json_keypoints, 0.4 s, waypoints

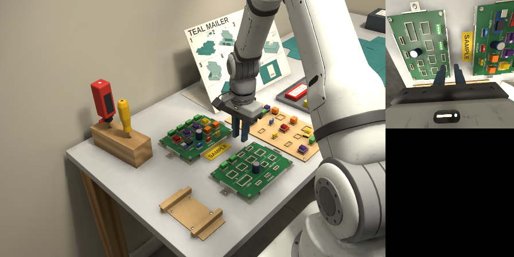R 488 -258 68, 0 0 -100, 100 0 0, 21. Base. Camera -37 409 715, 59 -55 -59, -70 -71 -4
{"arm": {"points": [487.5, -258.3, 188.3, 467.3, -258.3, 68.3, 508.0, -258.3, 68.3]}, "base": [0.0, 0.0, 0.000]}

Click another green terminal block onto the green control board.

{"arm": {"points": [534.1, -397.7, 187.6, 514.1, -397.8, 67.5, 554.8, -397.9, 67.6]}}
